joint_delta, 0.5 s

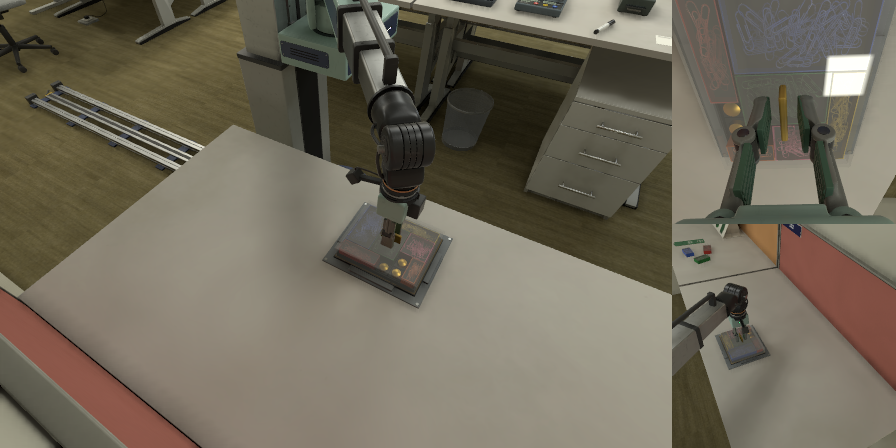R joints 50 88 123 123 0 -88 130, 498 -544 55, -1 0 -100, 0 100 0, 24. Torso joints 650. Camera 642 -978 648, -34 53 -78, 86 52 -2

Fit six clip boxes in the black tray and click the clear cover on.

R500546496496500454499501
